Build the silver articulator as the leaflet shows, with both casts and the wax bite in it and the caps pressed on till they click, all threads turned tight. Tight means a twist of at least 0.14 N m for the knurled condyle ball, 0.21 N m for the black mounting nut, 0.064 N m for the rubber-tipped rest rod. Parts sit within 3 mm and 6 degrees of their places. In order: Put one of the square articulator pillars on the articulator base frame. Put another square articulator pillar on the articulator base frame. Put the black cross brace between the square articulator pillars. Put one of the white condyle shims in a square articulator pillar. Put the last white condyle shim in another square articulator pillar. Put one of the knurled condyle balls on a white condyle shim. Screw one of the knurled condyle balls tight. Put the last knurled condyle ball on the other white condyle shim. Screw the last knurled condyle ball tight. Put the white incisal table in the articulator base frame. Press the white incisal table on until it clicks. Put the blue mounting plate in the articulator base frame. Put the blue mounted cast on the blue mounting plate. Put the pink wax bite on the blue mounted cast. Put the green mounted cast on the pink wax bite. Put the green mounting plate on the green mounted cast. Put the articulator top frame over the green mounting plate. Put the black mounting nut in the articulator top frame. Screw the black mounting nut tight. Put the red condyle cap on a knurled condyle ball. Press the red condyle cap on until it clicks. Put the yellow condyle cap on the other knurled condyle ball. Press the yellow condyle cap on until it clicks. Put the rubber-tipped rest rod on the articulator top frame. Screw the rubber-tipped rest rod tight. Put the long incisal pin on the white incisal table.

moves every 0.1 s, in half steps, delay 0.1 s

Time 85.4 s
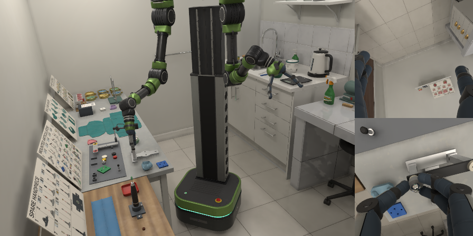C523 R420697618500600505508495600012t500486645i512514646m488514646e462622707 L621619581524579443595469497126t500575645i512426647m488426647e578628684

hold
hold
hold
hold
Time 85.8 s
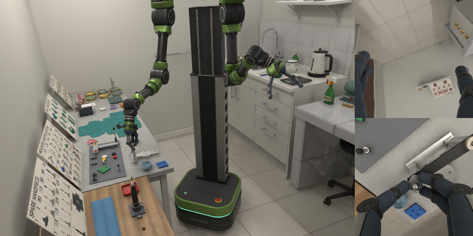C523 R420697617500600504527497596012t500486645i512514646m488514646e463623708 L621619581524579443595469497126t500575645i512426647m488426647e578628684

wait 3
R500500503501498499500t500506498i500495498m500495498
R500498503504490499500t500501500i500499500m500499500
R500498503504456499500t500498500i500502500m500502500
R501498504506418497500t500497500i500503500m500503500
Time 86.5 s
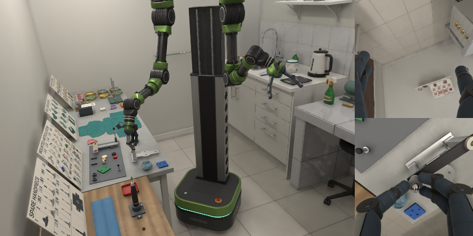C523 R420697618500600505524495597013t500485646i512515646m488515646e463623707 L621619581524579443595469497126t500575645i512426647m488426647e578628684

R503498503504386499500t500496500i500504500m500504500
R503496503504368499500
R501496501504358502500i500501500m500501500
R501496501504356502500t500498500
